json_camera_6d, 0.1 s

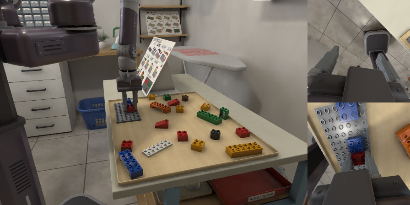R -97 16 852, 1 93 36, 97 -9 21, 31. L -410 -363 1072, 1 93 36, 68 26 -69, 94. Base. Camera 362, -2 -93 -37
{"right": {"position": [-0.097, 0.016, 0.852], "rotation": [-0.234, -0.352, 0.906, 0.972, -0.093, 0.215], "gripper": 0.031}, "left": {"position": [-0.410, -0.363, 1.072], "rotation": [0.733, -0.257, 0.630, 0.681, 0.257, -0.686], "gripper": 0.094}, "base": [0.000, 0.000, 0.000]}

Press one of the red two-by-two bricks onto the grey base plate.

{"right": {"position": [-0.097, 0.019, 0.853], "rotation": [-0.234, -0.353, 0.906, 0.972, -0.094, 0.214], "gripper": 0.019}, "left": {"position": [-0.410, -0.363, 1.072], "rotation": [0.733, -0.257, 0.630, 0.681, 0.257, -0.686], "gripper": 0.094}, "base": [0.000, 0.000, 0.000]}
